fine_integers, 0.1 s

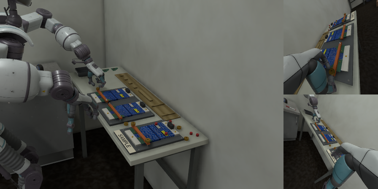R 297 -532 195, 0 0 -100, 83 56 0, 119, tips 21 -14 152, 30 130 154, 6 130 155. L 580 145 44, 3 7 -100, -63 78 3, 16, tips 24 -33 134, 26 -83 135, 9 -54 93. Base. Camera 49 -1585 824, 41 81 -42, 90 -44 2
29666,-53182,19503,14666,27770,75,11900,2130,-1359,15191,2994,12961,15359,575,13028,15451,57974,14463,4420,-10293,29109,821,1559,2433,-3266,13375,2567,-8338,13500,889,-5391,9325,0,0,0

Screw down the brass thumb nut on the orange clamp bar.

29678,-53185,19509,14667,27770,72,11900,2124,-1353,15192,2996,12954,15362,572,13022,15453,57856,14728,4396,-11528,28406,1229,1568,2392,-3267,13341,2558,-8314,13504,890,-5394,9339,-7,10,-2
